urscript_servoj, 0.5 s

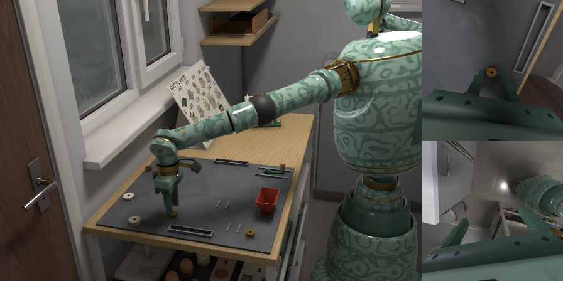R joints 116 101 -88 124 -131 133 -84, 323 -463 209, 1 0 -100, -86 50 0, 110. L joints 78 88 -93 36 136 -89 2, 264 796 50, -1 0 -100, -50 86 0, 37. Torso joints 263. Base. Camera -637 1408 772, 68 -59 -43, -67 -74 -5
servoj([2.0212, 1.7567, -1.5279, 2.1717, -2.2947, 2.3251, -1.4670]) # right
rq_move(0) # right
servoj([1.3656, 1.5344, -1.6207, 0.6345, 2.3812, -1.5567, 0.0397]) # left
rq_move(170) # left
set_torso([0.263])
set_base([0.000, 0.000, 0.0000])

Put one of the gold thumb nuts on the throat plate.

servoj([1.3664, 1.5384, -1.6198, 0.6508, 2.3735, -1.5509, 0.0470]) # left
set_base([0.000, 0.000, -0.0001])
